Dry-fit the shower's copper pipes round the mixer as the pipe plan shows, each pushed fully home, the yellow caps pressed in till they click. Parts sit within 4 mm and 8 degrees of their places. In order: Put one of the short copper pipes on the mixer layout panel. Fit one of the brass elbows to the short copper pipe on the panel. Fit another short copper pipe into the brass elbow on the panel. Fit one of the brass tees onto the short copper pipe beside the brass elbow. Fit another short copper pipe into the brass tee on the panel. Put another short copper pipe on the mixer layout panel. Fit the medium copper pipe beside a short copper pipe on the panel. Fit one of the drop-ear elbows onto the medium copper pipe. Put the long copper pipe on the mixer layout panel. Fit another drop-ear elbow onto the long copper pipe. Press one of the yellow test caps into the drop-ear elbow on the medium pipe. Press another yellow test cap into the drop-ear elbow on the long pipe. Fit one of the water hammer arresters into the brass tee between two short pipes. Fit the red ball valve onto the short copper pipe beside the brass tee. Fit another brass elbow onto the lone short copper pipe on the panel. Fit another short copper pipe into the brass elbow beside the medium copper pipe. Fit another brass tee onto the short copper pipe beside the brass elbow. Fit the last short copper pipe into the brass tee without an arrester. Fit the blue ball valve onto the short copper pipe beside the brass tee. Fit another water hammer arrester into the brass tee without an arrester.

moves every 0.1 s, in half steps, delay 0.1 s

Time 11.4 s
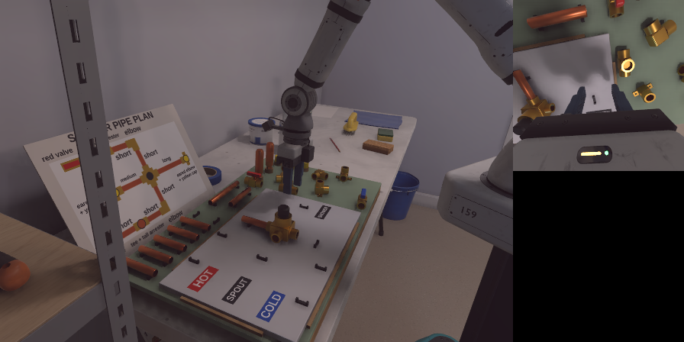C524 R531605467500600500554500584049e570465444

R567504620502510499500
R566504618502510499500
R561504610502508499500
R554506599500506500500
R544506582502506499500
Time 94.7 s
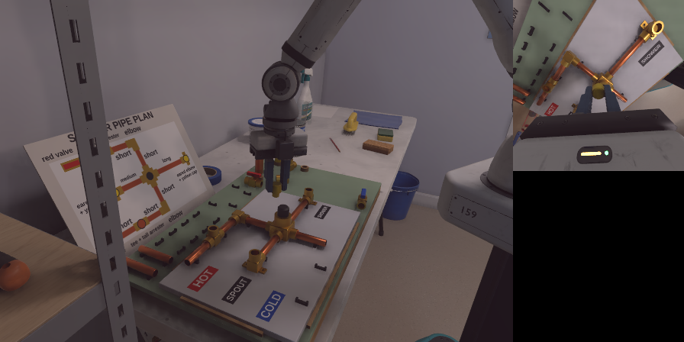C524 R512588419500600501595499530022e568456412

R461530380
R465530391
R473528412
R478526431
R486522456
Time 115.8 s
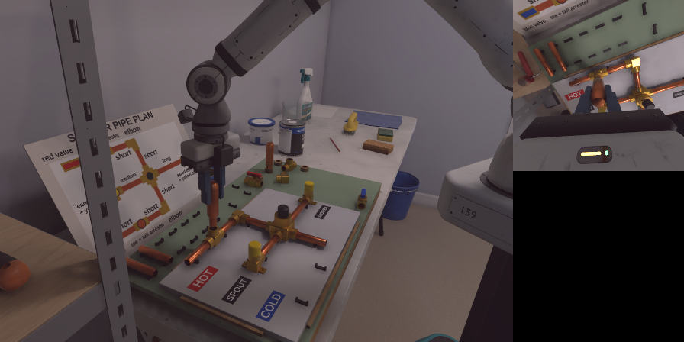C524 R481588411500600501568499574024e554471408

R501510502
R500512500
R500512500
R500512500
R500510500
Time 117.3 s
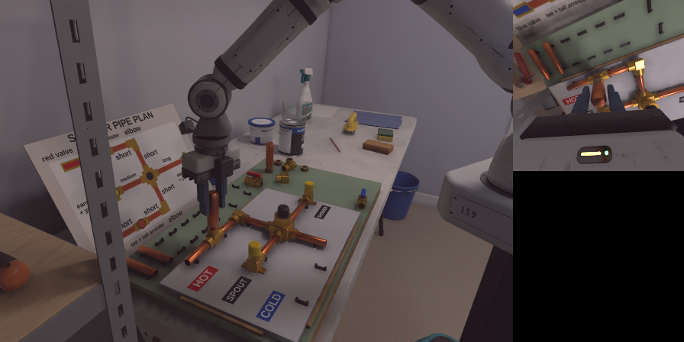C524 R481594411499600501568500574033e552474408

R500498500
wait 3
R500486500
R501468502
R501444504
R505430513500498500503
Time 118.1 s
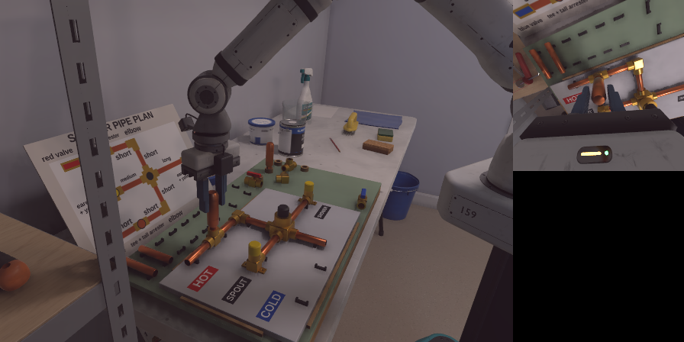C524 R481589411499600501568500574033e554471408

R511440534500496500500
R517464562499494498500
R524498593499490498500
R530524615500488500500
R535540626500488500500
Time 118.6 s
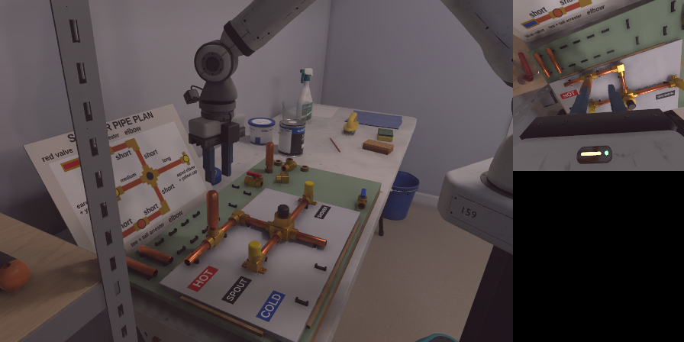C524 R485581425500600501563499577036e559466417

R535544628500488500500
R535546628500488500500
R535546628502486499500
R535544628502486499500
R535546626502488499500
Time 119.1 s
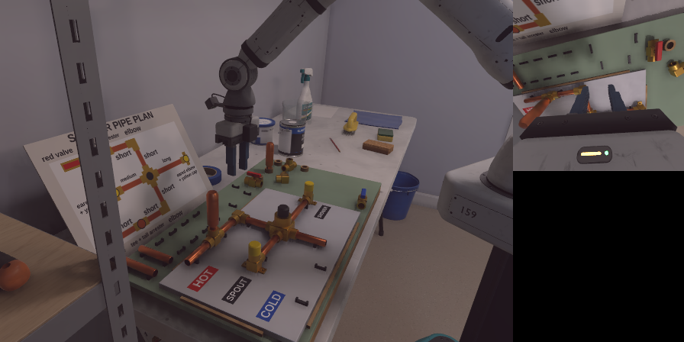C524 R493592457500600501554499584036e559472435

R532544618500488500500
R529540606500490500500
R522534588501492502500
R519530568503494501500
R512522544502494499500
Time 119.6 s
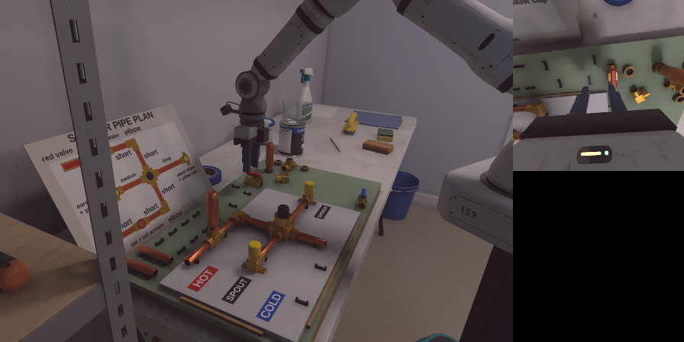C524 R500602483500600500547500588036e560481450

R507516525
R502508510
R501504504
hold
hold
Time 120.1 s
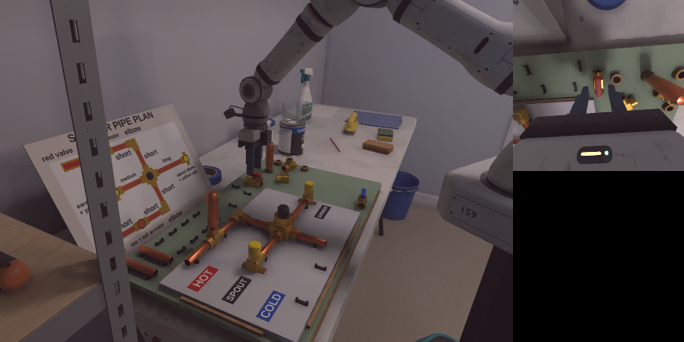C524 R502605488500600501545499589036e560483452

hold
R499510498
R499522498
R500534500500502500500
R500538500
R500534500
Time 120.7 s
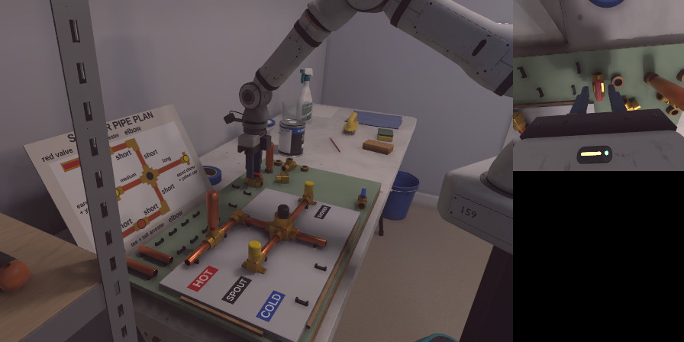C524 R502611488500600501546499589036e558487453

R500522500
hold
hold
R500500500
R500500500500500500464
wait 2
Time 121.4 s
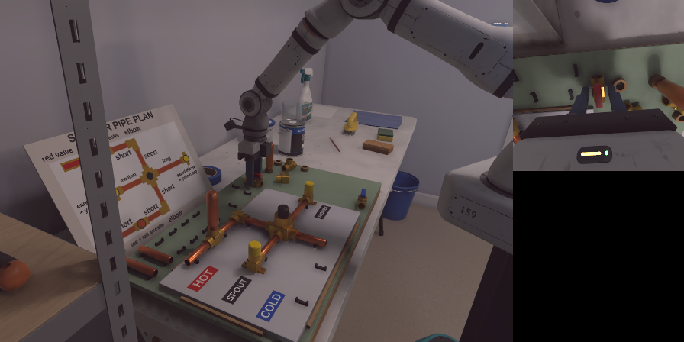C524 R502614488500600501546499589036e557489453

hold
hold
hold
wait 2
R499486496500498500500
R495472487500494500500
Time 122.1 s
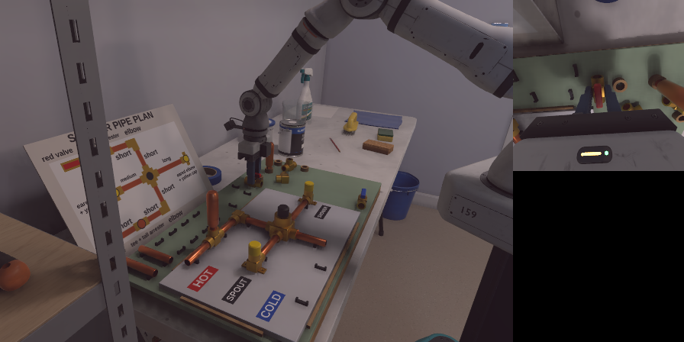C524 R502614488500600501546499589024e557488453

R485458461501484502500
R478452431500472500500
R469446405500458500500
R463442390500452500500
R460442383500448500500
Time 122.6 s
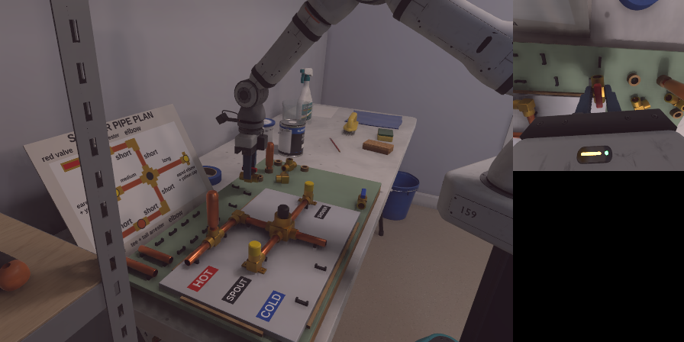C524 R497603473500600501524499597024e557478441

R461442378499448498500
R461442378499448498500
R459442381498450501500
R461442380498448501500
R461442380498448501500
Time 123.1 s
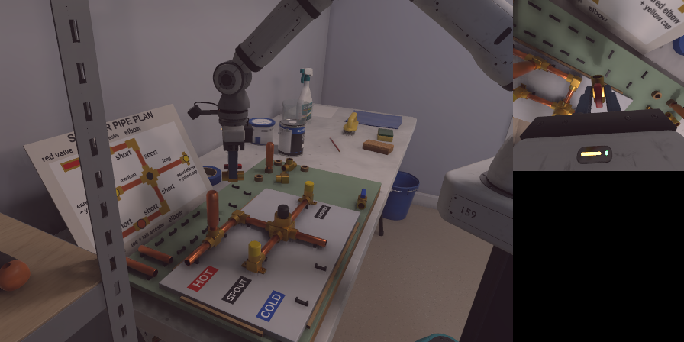C524 R487588443500600501480499598024e557470423

R459442381500448500500
R459446381500450500500
R460460383500450500500
R464480387498452501500
R466514399498456501500
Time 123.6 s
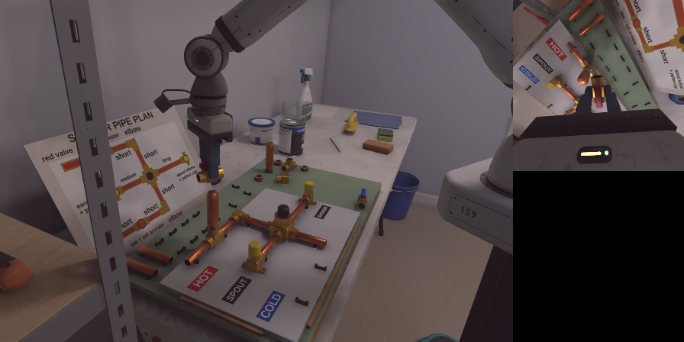C524 R477576414499600501440499580024e556468408

R471546411500462500500
R473578416500464500500
R473596418500464500500
R476598424498466501500
R478592436498472501500
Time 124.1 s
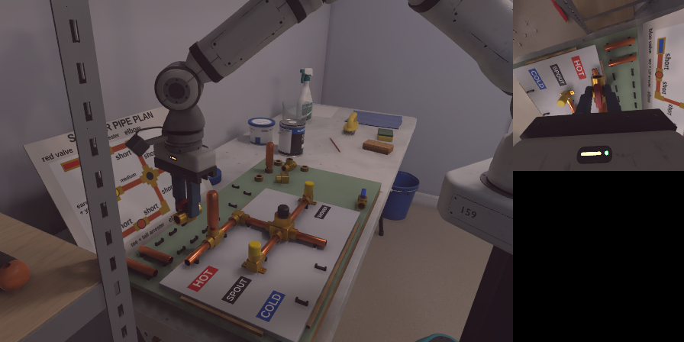C524 R470592391500600501417499555024e546483397

R486580456498482501500
R492568478500490500500
R497548493
R500530500
R501516502
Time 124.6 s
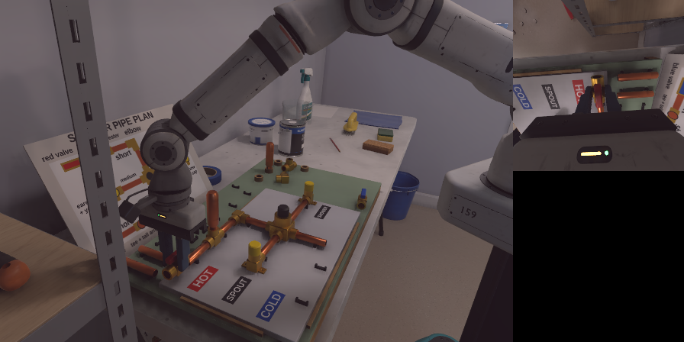C524 R467609383500600501411500545024e541495393

R500508500
R500504500
hold
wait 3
R501502502
R504500505
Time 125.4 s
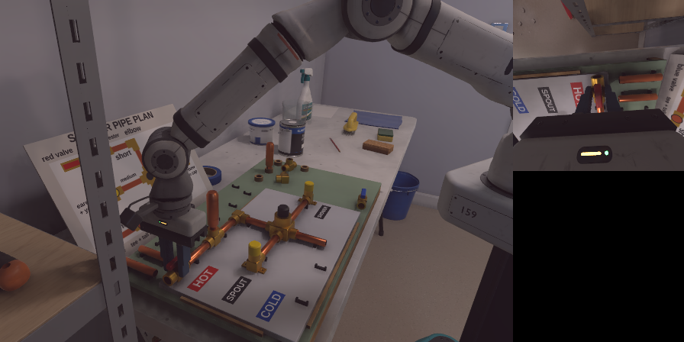C524 R467611383500600501411499545024e540495393

R505500509
R506500511
R506500511
R505500509
R505500509
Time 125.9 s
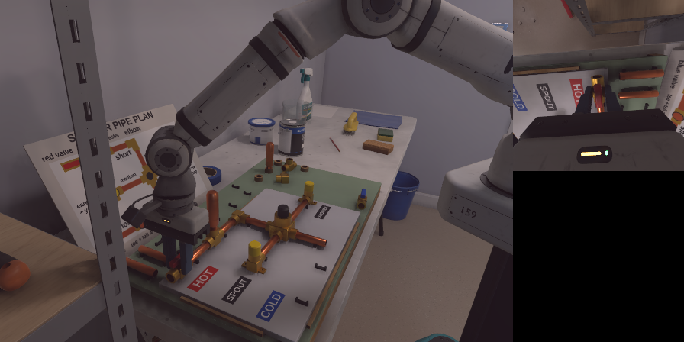C524 R468611386500600501411500545024e541494394

R505500509
R506500511
R506500511
R503500507
R501500504
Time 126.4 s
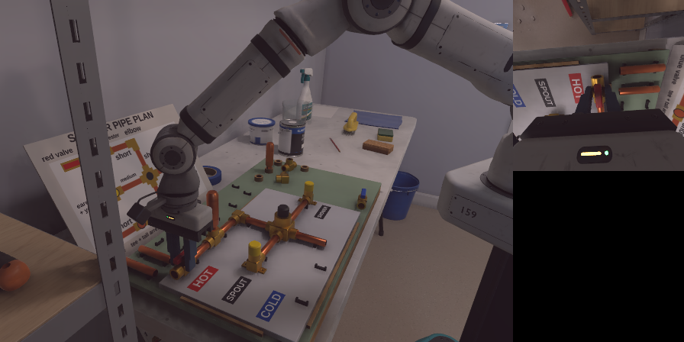C524 R469611388500600501411500545024e541493395

hold
hold
R501500502500500500514
R500500500500500500509
hold
hold
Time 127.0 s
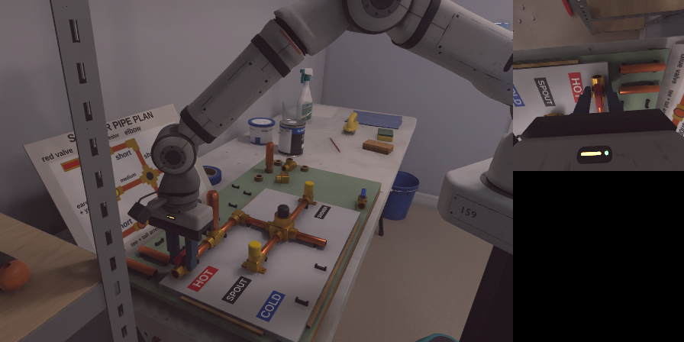C524 R469611388500600500411500545033e541493396

hold
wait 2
R501486504
R503468507500498500500
R511442524501496502500
R523424543500494500517
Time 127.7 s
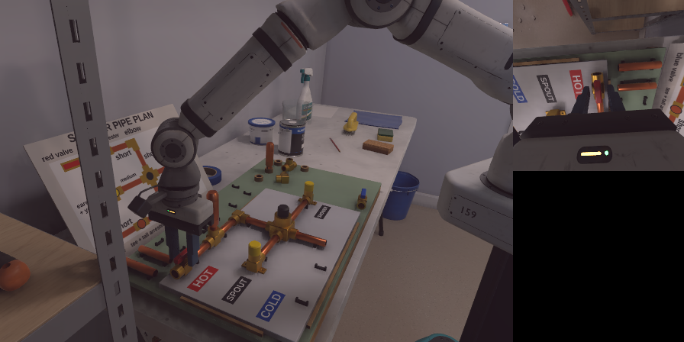C524 R470605390500600501410499544033e543488397

R533408565500492500500
R538404573500490500500
R540410577500490500500
R540428577499490498500
R544460588499488498500
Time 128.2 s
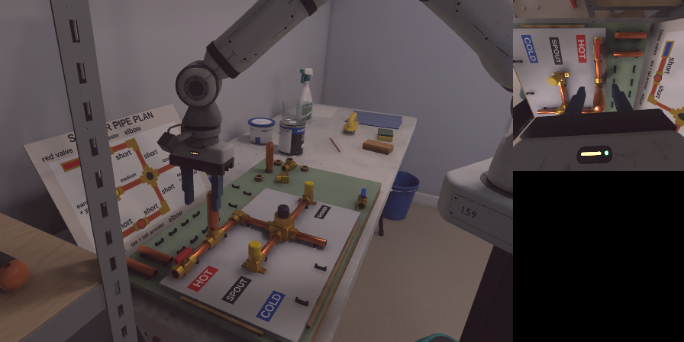C524 R479583407499600500407499537050e554470406

R551492601502486499500
R557520611502486499500
R558534615502484499500
R559540617500484500500
R560540619500484500500
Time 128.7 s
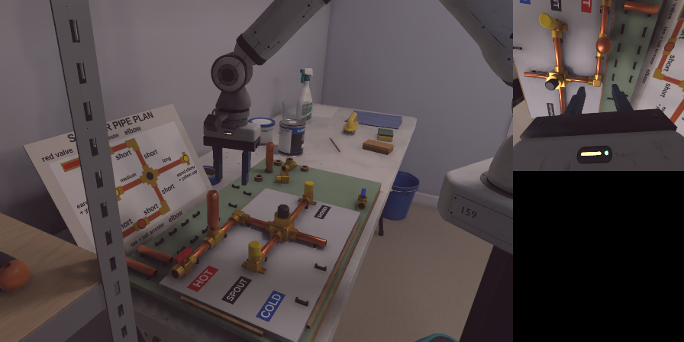C524 R493587434499600500403499524050e560465420

R560538619500484500500
R560540619502484499500
R559540617502484499500
R561540616502484499500
R560540619500486500500
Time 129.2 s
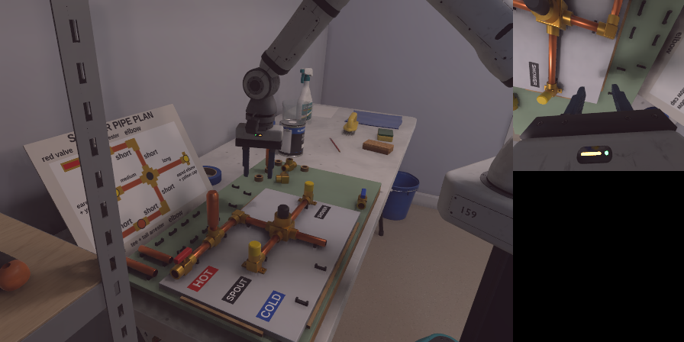C524 R507597463500600500401500510050e563468438

R559540617500486500500
R554538610502486499500
R549532597502486499500
R541528581502488499500
R532524563500492500500
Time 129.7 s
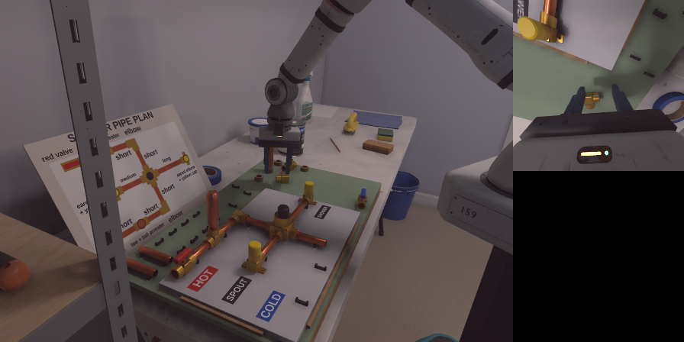C524 R520606489500600500400500499050e568475454

R520518542502494499500
R514512525
R506506511
hold
hold
